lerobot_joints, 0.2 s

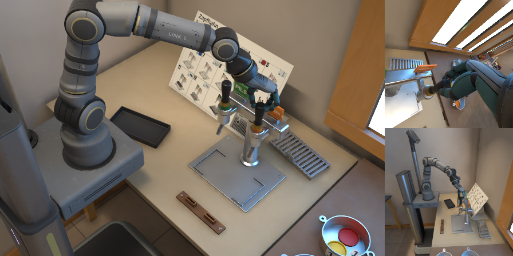R joints -9 7 -53 103 -4 37 17, 403 -315 345, 0 1 -100, 56 -83 -1, 19, tips 12 22 104, 21 52 106, 5 54 105. Torso joints 577. Base. Camera -339 -810 1198, 48 48 -73, 72 -70 1
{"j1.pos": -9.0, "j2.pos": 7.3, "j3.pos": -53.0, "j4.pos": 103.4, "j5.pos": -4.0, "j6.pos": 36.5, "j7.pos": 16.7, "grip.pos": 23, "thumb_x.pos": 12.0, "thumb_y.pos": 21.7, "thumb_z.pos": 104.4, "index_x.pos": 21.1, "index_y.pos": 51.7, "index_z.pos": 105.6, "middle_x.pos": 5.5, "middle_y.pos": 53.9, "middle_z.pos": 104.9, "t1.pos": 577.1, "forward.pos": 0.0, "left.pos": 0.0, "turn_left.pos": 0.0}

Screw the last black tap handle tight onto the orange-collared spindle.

{"j1.pos": -18.8, "j2.pos": 12.2, "j3.pos": -61.2, "j4.pos": 100.9, "j5.pos": -12.2, "j6.pos": 42.0, "j7.pos": 39.0, "grip.pos": 5, "thumb_x.pos": 17.9, "thumb_y.pos": 51.4, "thumb_z.pos": 92.4, "index_x.pos": 17.8, "index_y.pos": 35.9, "index_z.pos": 99.4, "middle_x.pos": 4.7, "middle_y.pos": 40.9, "middle_z.pos": 98.8, "t1.pos": 576.6, "forward.pos": -0.1, "left.pos": 0.1, "turn_left.pos": 0.0}
